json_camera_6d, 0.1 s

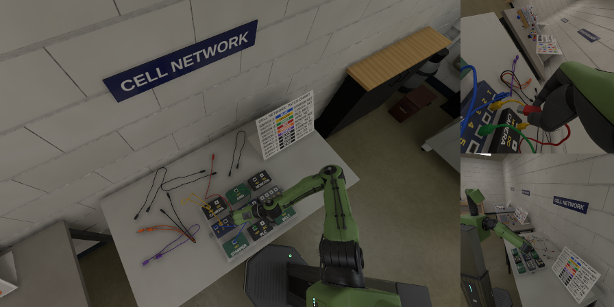R 10 304 1066, -49 9 87, -81 32 -49, 2, tips 16 36 124, 16 61 125, 7 45 63, -10 43 56. Base. Camera 2116, 2 -42 -91
{"arm": {"position": [0.010, 0.304, 1.066], "rotation": [0.321, 0.944, 0.078, -0.812, 0.317, -0.490], "gripper": 0.002, "thumb": [0.016, 0.036, 0.124], "index": [0.016, 0.061, 0.125], "middle": [0.007, 0.045, 0.063], "ring": [-0.010, 0.043, 0.056]}, "base": [0.000, 0.000, 0.000]}

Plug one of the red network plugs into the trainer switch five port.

{"arm": {"position": [0.020, 0.301, 1.068], "rotation": [0.325, 0.921, 0.216, -0.825, 0.387, -0.411], "gripper": 0.000, "thumb": [0.016, 0.048, 0.120], "index": [0.017, 0.049, 0.121], "middle": [0.007, 0.045, 0.062], "ring": [-0.010, 0.042, 0.056]}, "base": [0.000, 0.000, 0.000]}
